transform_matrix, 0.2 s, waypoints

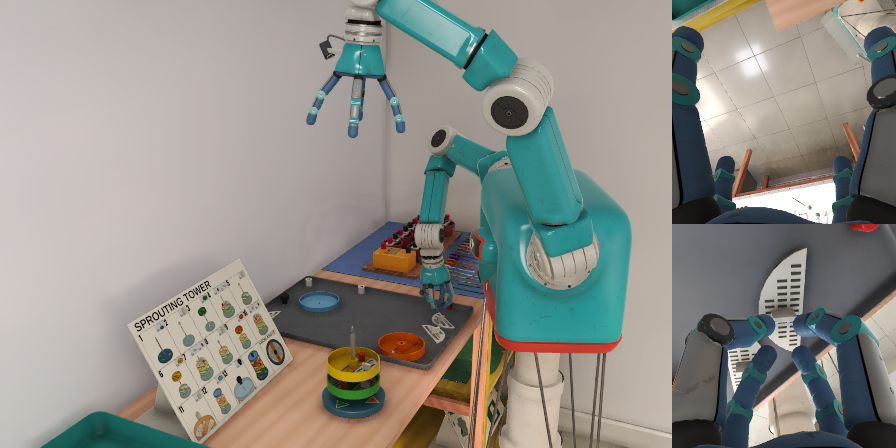R 204 -387 63, -15 -6 -99, -90 42 11, 22, tips 0 -18 123, 18 0 123, 0 18 123, -17 0 123. L 395 334 716, 9 0 -100, 0 -100 0, 126, tips 0 73 123, 73 0 123, 0 -73 123, -73 0 123. Base. Camera 327 1466 916, 9 -95 -31, -100 -8 -2
right matrix: -0.406 -0.902 -0.150 0.204 -0.907 0.418 -0.059 -0.387 0.116 0.112 -0.987 0.063; gripper: 0.022; thumb: 0.000 -0.018 0.123; index: 0.018 0.000 0.123; middle: 0.000 0.018 0.123; ring: -0.017 0.000 0.123
left matrix: 0.996 0.000 0.092 0.395 0.000 -1.000 0.000 0.334 0.092 0.000 -0.996 0.716; gripper: 0.126; thumb: 0.000 0.073 0.123; index: 0.073 0.000 0.123; middle: 0.000 -0.073 0.123; ring: -0.073 0.000 0.123
base: 0.000 0.000 0.000

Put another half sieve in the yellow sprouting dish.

right matrix: -0.413 -0.898 -0.150 0.199 -0.903 0.425 -0.060 -0.388 0.117 0.111 -0.987 0.038; thumb: 0.000 -0.017 0.123; ring: -0.018 0.000 0.123
left matrix: 0.996 0.000 0.092 0.395 0.000 -1.000 0.000 0.334 0.092 0.000 -0.996 0.715
base: 0.001 0.000 0.000
